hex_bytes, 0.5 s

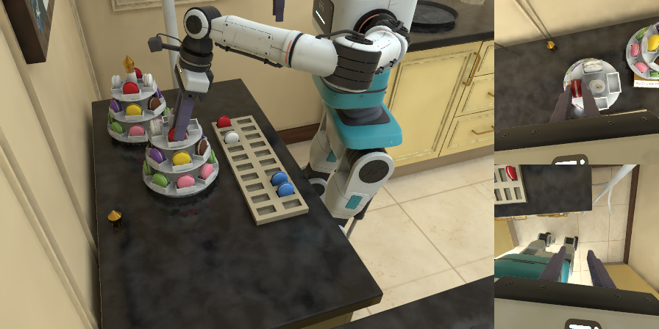R 98 458 1316, 0 100 0, -10 0 99, 50. L -163 534 761, -29 95 -8, -28 0 96, 21. Base. Camera 707, 0 64 77, 100 1 0

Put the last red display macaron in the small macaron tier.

8008008008008008009C07FA7FB805800800800B7C800800800
